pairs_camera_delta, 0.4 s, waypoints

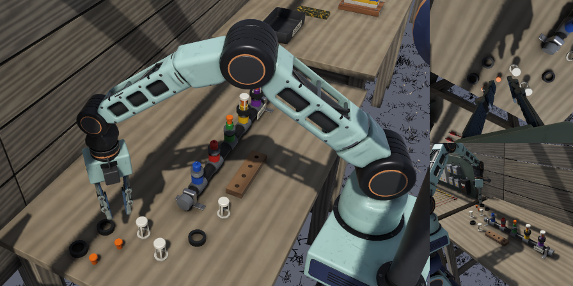R -234 156 1171, 1 76 65, 94 -23 25, 33. Base. Camera 1004, -1 -76 -65

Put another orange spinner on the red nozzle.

position x=-59 y=+86 z=-11 rotation rx=+0.0 ry=-1.2 rz=-0.4 | base forward=+0 left=+0 turn_left=+0.0
